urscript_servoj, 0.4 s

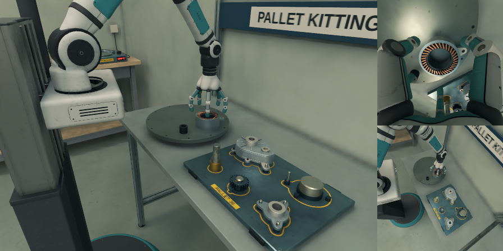R joints -17 36 108 -1 36 98, 549 148 87, 0 -1 -100, 16 -99 1, 130, tips 0 -72 146, 69 -22 146, 43 59 147, -43 59 146, -70 -22 146. Torso joints 806. Base. Camera 110 -765 497, 32 84 -44, 94 -35 0
servoj([-0.2937, 0.6334, 1.8812, -0.0107, 0.6279, 1.7151])
rq_move(46)
set_thumb([0.000, -0.072, 0.146])
set_index([0.069, -0.022, 0.146])
set_middle([0.043, 0.059, 0.147])
set_ring([-0.043, 0.059, 0.146])
set_little([-0.070, -0.022, 0.146])
set_torso([0.806])
set_base([0.000, 0.000, 0.0000])

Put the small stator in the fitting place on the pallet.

servoj([-0.2965, 0.6466, 1.8779, -0.0033, 0.6134, 1.7118])
set_thumb([0.000, -0.073, 0.146])
set_index([0.070, -0.023, 0.146])
set_middle([0.043, 0.059, 0.146])
set_ring([-0.042, 0.058, 0.147])
set_base([0.000, 0.000, 0.0002])
